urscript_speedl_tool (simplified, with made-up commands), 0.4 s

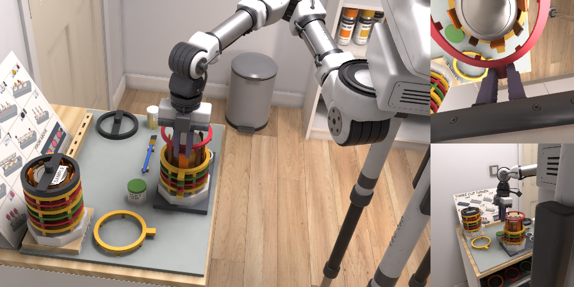R -12 782 897, -1 99 -13, 100 0 -9, 15. Base. Camera 1005, 5 64 76, 100 -8 0

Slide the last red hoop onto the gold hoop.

speedl(in_tool([0.004, -0.002, 0.047, 0.00, 0.00, 0.00]), a=5)
rq_move(255)
set_base([0.000, 0.000, 0.000])
